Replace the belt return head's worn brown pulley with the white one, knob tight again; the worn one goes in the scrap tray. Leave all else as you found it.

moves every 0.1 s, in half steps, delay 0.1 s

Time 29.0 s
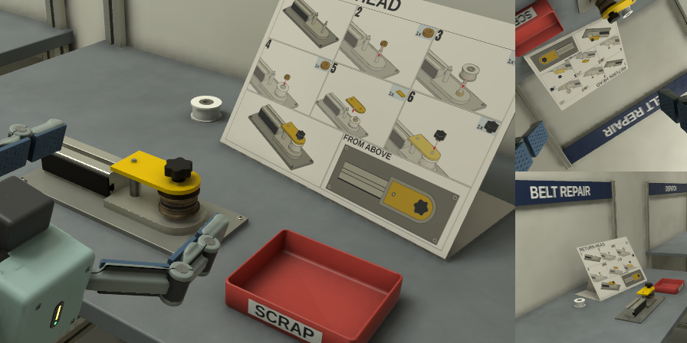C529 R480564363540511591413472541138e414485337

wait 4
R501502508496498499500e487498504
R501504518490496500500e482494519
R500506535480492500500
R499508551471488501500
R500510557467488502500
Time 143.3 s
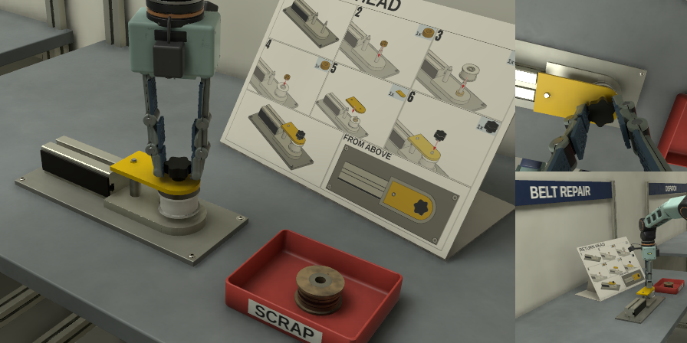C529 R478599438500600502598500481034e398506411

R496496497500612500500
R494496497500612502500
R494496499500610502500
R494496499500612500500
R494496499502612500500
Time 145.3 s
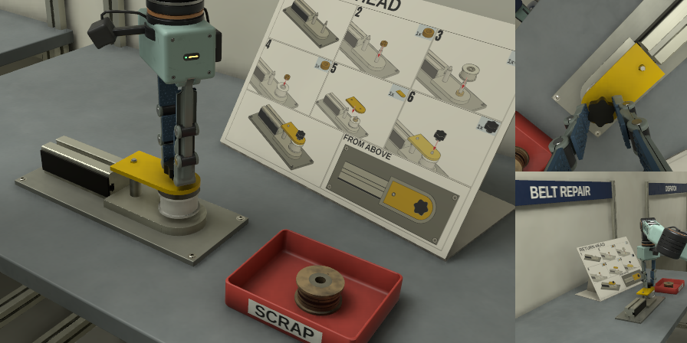C529 R478600437500600501464499593034e391537433

hold
hold
hold
R498500500500502500514
hold
hold
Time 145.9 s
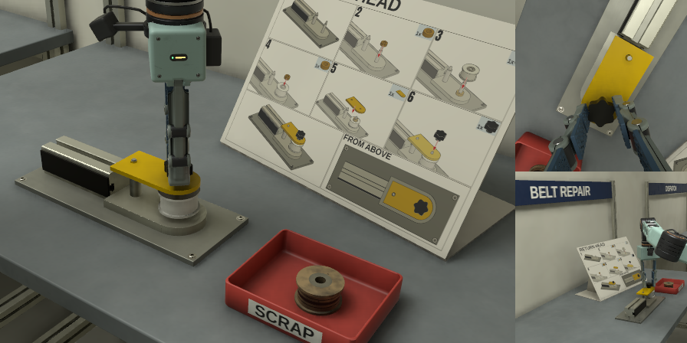C529 R478600437500600501483499598035e391540434

hold
hold
hold
R500498500500476500500
R500500500500432500500e499480492
R500500498500404500500
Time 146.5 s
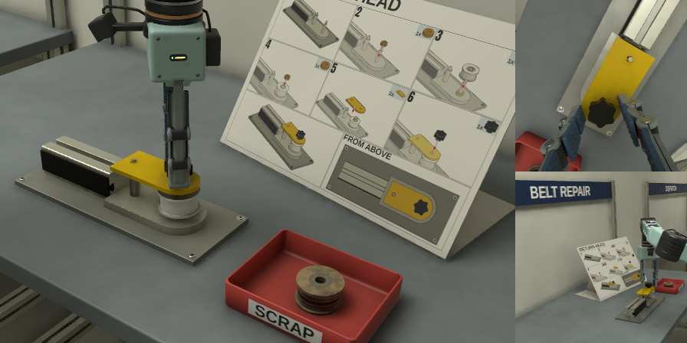C529 R478600437500600501476499597048e391539434

R500500498500394500500
R502500500500394498500e499464482
R500500500500392498500
R500500500500394500500
R500498500500394500500e504462478
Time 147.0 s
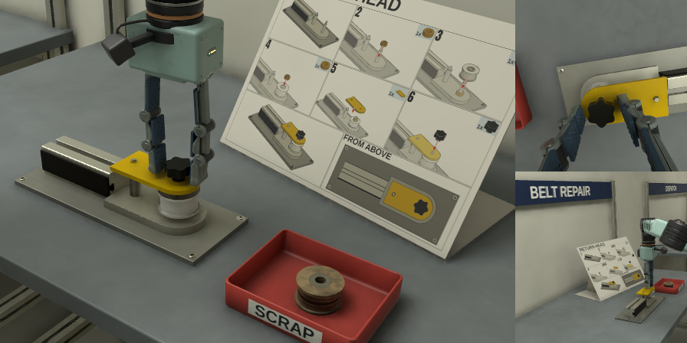C529 R478600437500600501406500535048e391529429

R500500500500394500500
R500502500498392500500
R502500498500394498500
R500498500500394498500
R498498500500394500500e509464469
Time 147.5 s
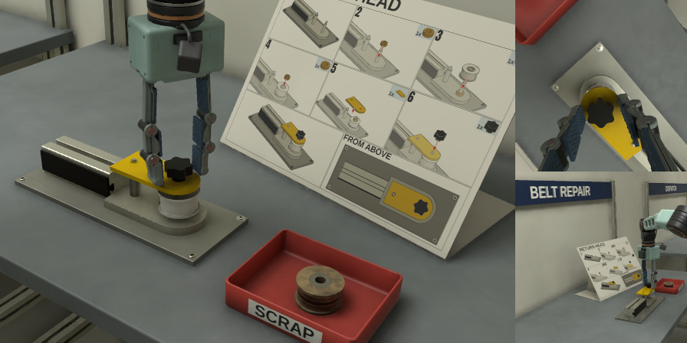C529 R478600437500600501420501440048e393518422

R500500500500394500500
R502500498500394500500
R500500498500394500500
R500500500500394500500
R500500500498394500500
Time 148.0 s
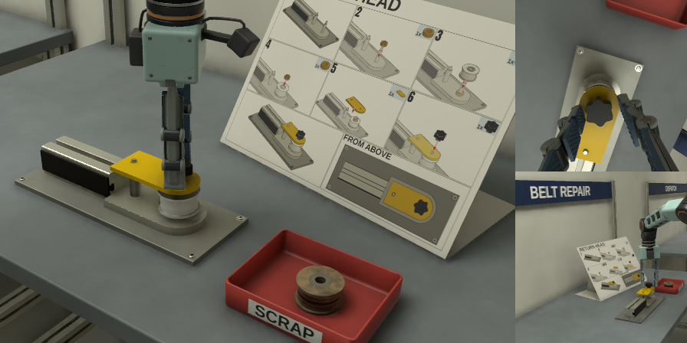C529 R478600437500600501508501400048e397508412

R500498500500394498500
R500500500500394500500
R500500500500394500500
R500500502500394500500
R500498500500394500500
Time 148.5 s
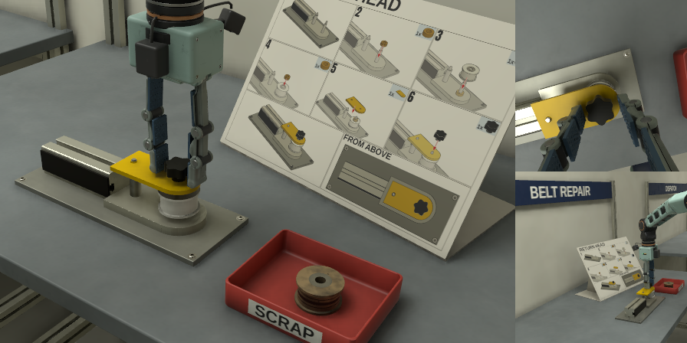C529 R478600438500600501588501453048e403500403

R500498500500394500500e514486478
R500500500500418500500
R498500500500462500500
R500500500500492500500
hold
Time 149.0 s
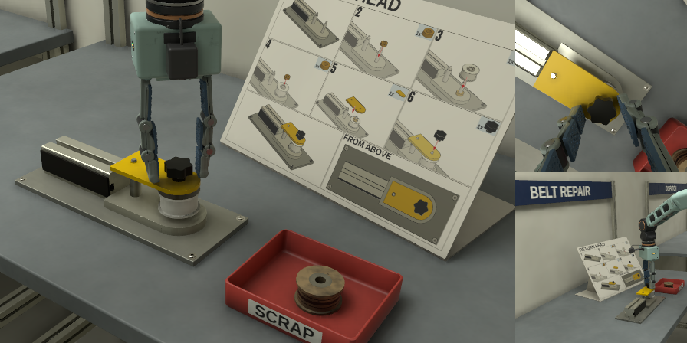C529 R478600438500600501596500528048e407496398

R500500502500500500460
R500500500500500500460
R500500500500500500460
R500500500500500500463
hold
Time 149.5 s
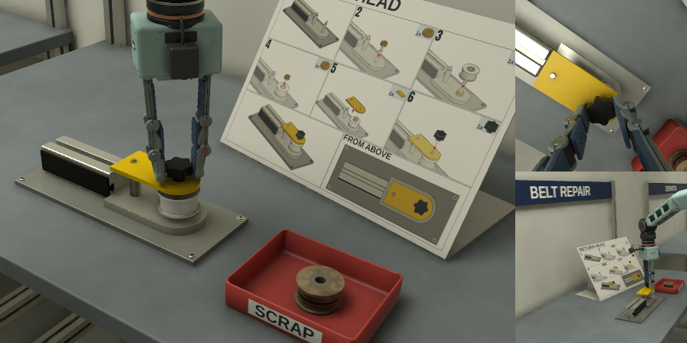C529 R478600438500600501596500528034e407496398

hold
R498500500500524500500
R498500500500564500500
R498500500500592500500
R498500500500602500500
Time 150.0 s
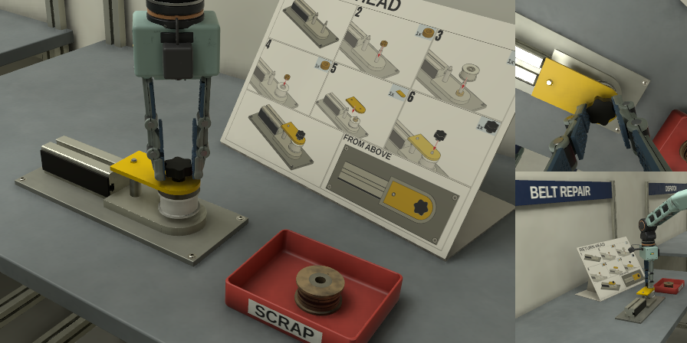C529 R478600438500600501600500506033e405498400

R498498500500602500500
R498498500500600500500
R498498500500600500500
R498498500500602500500
R498498500500602500500
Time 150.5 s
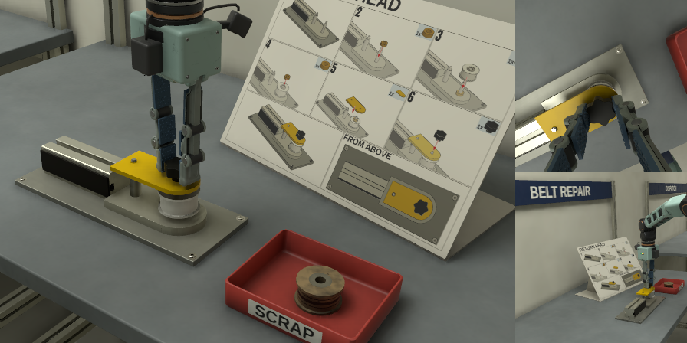C529 R478600438500600501563501422033e398505410

R498498500500602500500
R498498500502602500500
R498498500502602500500
R498498500500602500500
R498498498500602500500
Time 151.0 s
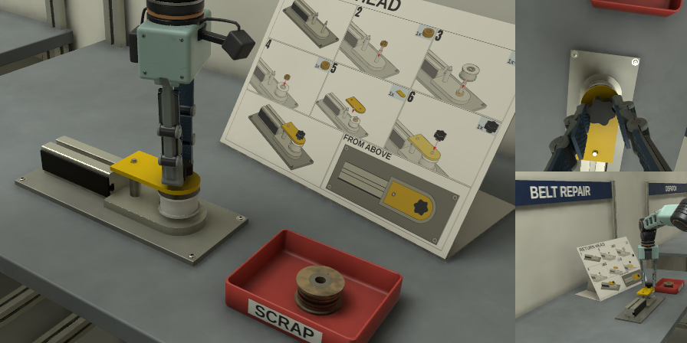C529 R478600438500600501472501404033e394515419

R496498497502602500500
R496498497500602500500
R496498497500602500500
R496498497500602500500
R496498497500602500500
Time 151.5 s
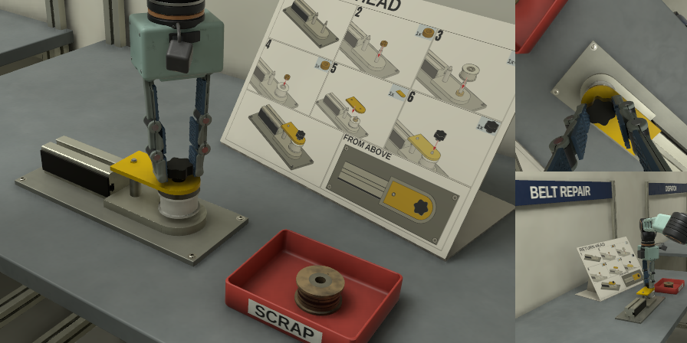C529 R478600438500600501405500469033e392525427

R496498497500604500500
R496498497500602500500e496540522
R496498497500602500500
R496500497500602500500e499514506
R496500497500604500500
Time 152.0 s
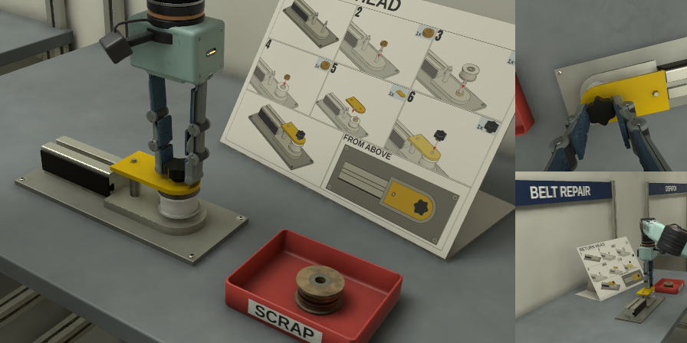C529 R479600438500600501420499560033e391536432

R496500497500580500500
R496500499500542500500
hold
hold
R498500500500504502522
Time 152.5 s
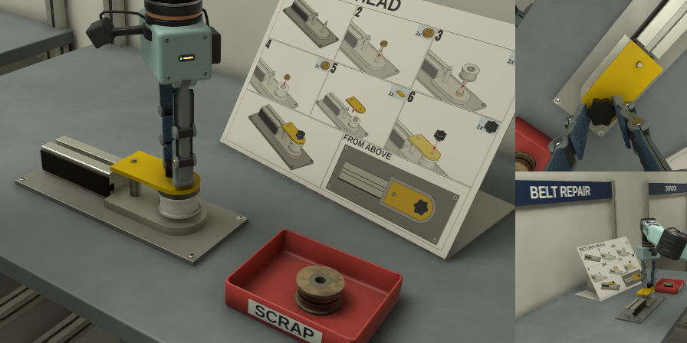C529 R478600437501600501462499593034e391538433

hold
hold
hold
hold
hold
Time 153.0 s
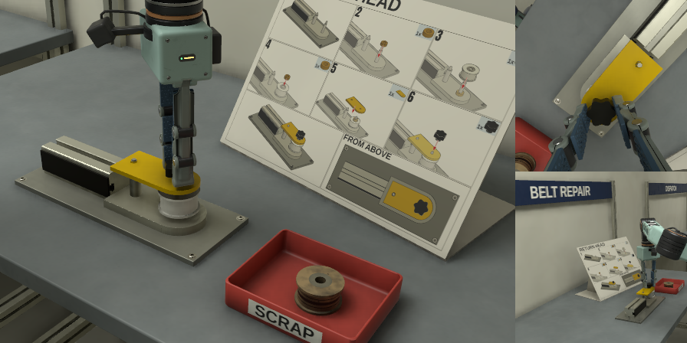C529 R478600437500600501462499593035e391538433

R500500498
hold
R500498498
R500486500
R500468500500500500524
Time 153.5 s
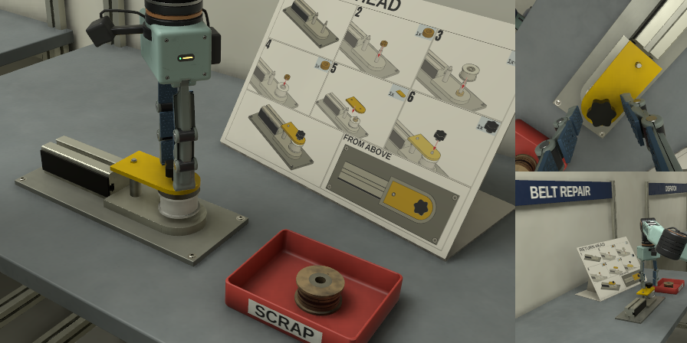C529 R478600437500600501464499593056e391538433

R499444496500496500500
R495426493500490500500
R485424483500478500500
R480432476500468500500
R476442474500466500500
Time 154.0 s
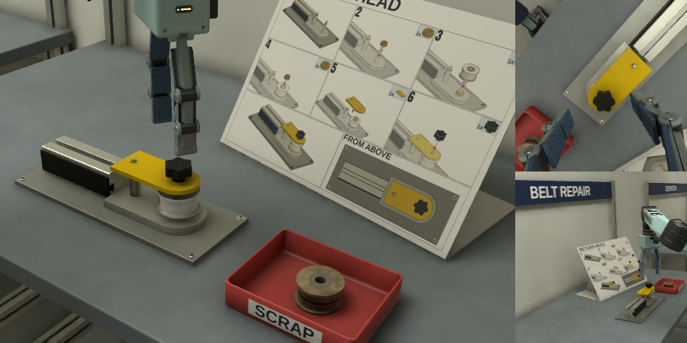C529 R477585435500600501456499590080e390530429

R480452476500468500500
R485466483500476500500
R490478490500486502500
R495490495498494502500
hold
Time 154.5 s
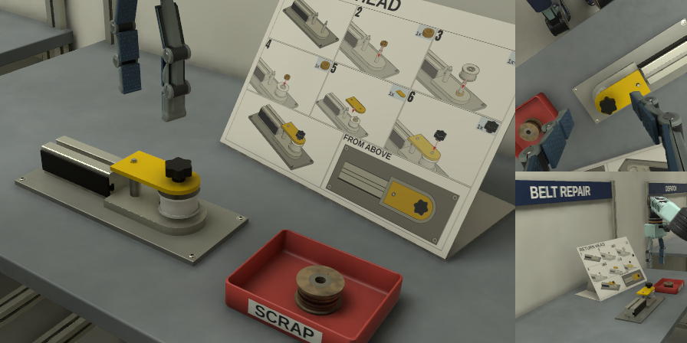C529 R472573430500600502435499576080e386521422

R500500500500500500500
R500500500
hold
hold
hold
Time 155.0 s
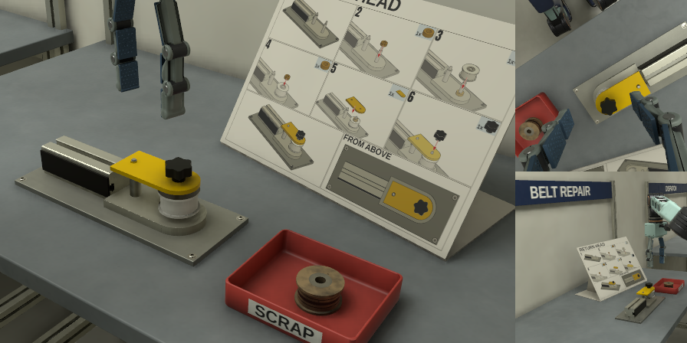C529 R472573430500600501434499575081e386520422

hold
hold
hold
hold
hold
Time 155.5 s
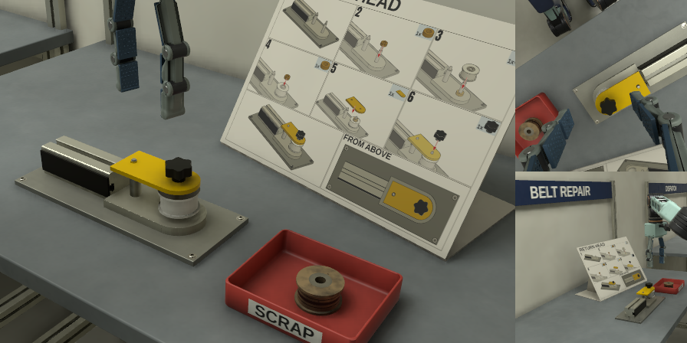C529 R472573430500600501434499575081e386520422

hold
hold
hold
hold
hold
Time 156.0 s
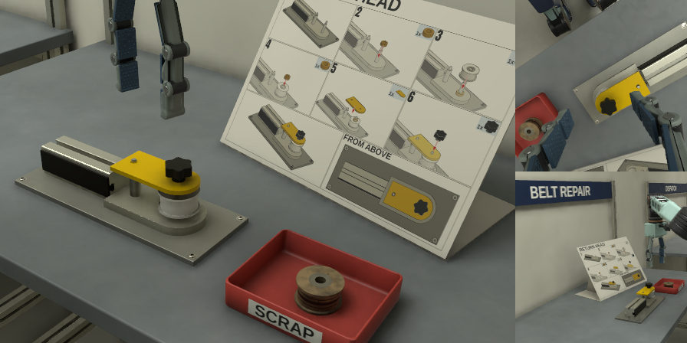C529 R472573430500600501434499575081e386520422

done
